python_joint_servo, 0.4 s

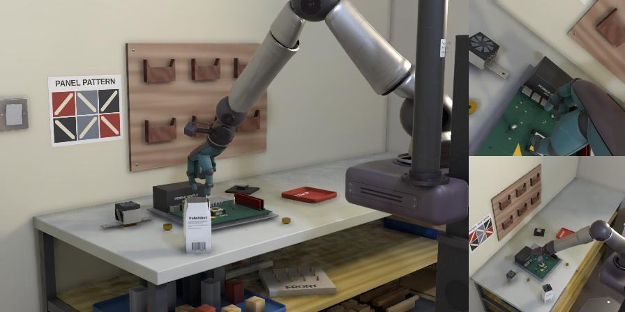R joints -59 45 -32 100 -5 9 45, 541 279 88, 1 0 -100, 100 3 1, 27, tips 15 17 124, 15 75 125, 6 43 74, -10 40 66, -22 40 59. Torso joints 726. Base. Camera -819 1132 445, 81 -57 -17, -58 -82 0
arm.servo_j([-1.037, 0.791, -0.561, 1.753, -0.092, 0.151, 0.784])
arm.gripper.move(0.027)
arm.move_thumb(0.015, 0.017, 0.124)
arm.move_index(0.015, 0.075, 0.125)
arm.move_middle(0.006, 0.043, 0.074)
arm.move_ring(-0.010, 0.040, 0.066)
arm.move_little(-0.022, 0.040, 0.059)
torso.move(0.726)
base.move(0.000, 0.000, 0.000)

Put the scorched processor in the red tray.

arm.servo_j([-1.013, 0.807, -0.558, 1.861, -0.093, 0.024, 0.776])
arm.move_thumb(0.015, 0.018, 0.124)
arm.move_index(0.015, 0.076, 0.125)
arm.move_middle(0.006, 0.043, 0.075)
arm.move_ring(-0.010, 0.040, 0.067)
arm.move_little(-0.021, 0.040, 0.059)
base.move(0.000, 0.000, 0.001)
